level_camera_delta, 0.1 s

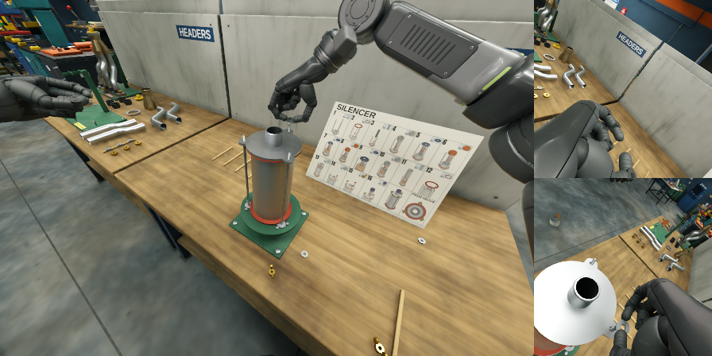R 58 195 424, 1 100 0, -94 1 35, 6, tips 18 32 107, 19 60 107, 6 45 64, -10 43 57, -22 41 52. L -354 138 390, 85 34 40, 42 0 -91, 7, tips 18 -31 107, 18 -63 108, 7 -44 74, -10 -40 66, -22 -39 59. Base. Head -5 31. Camera 504, 1 66 75, 100 -2 0

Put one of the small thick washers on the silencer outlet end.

R497501501500499500494t500503498i500496498m500500500r500500500l501500500 L501500499500500500501t500500500i501500500m500500500r500500500l500500500 B500500500 E500500
